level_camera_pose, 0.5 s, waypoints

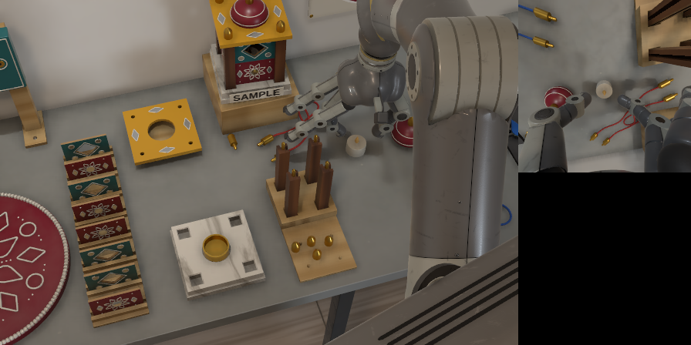R 188 1043 830, -3 100 0, -100 -3 -2, 45, tips 0 -35 176, 30 125 157, 0 33 178, -30 125 157. Base. Camera 1931, 1 82 57, 100 -1 0
R547761457497600500400497498045t500500500i500500500m500500500r500500500 B500500500

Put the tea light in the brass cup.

R547768458497600500400497498044t500502500m500499500
